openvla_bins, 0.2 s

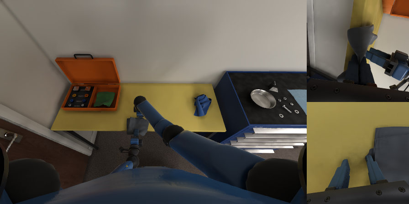R -97 92 971, -7 42 91, 0 91 -42, 40. L -118 210 902, 0 -59 81, 0 -81 -59, 7. Base. Head 0 57. Camera 887, 0 -54 -84

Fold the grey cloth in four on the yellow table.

133 128 128 128 128 128 109 128 128 128 128 128 128 18 128 128 128 128 128
